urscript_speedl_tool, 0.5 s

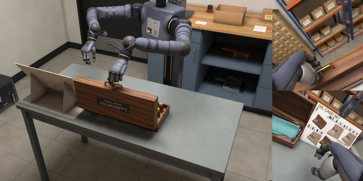R -310 908 1710, 10 99 -10, -55 -3 -83, 30, tips 15 24 125, 24 70 125, 6 69 125, -10 41 66, -21 39 60. L -129 803 1273, -16 99 -1, 43 7 90, 4, tips 15 -38 124, 24 -57 125, 8 -56 125, -10 -43 56, -22 -42 51. Base. Camera 1885, -1 56 83, 100 1 0

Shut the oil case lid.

speedl(in_tool([0.000, 0.000, 0.000, 0.00, 0.00, 0.00]), a=5) # right
rq_move(176) # right
set_thumb([0.000, 0.000, 0.000]) # right
set_index([0.000, 0.000, 0.000]) # right
set_middle([0.000, 0.000, 0.000]) # right
set_ring([0.000, 0.000, 0.000]) # right
set_little([0.000, 0.000, 0.000]) # right
speedl(in_tool([0.001, 0.095, -0.009, 0.21, 0.00, 0.03]), a=5) # left
rq_move(255) # left
set_thumb([0.000, 0.000, 0.000]) # left
set_index([0.000, 0.000, 0.000]) # left
set_middle([0.000, 0.000, 0.000]) # left
set_ring([0.000, 0.000, 0.000]) # left
set_little([0.000, 0.000, 0.000]) # left
set_base([0.000, 0.000, 0.000])
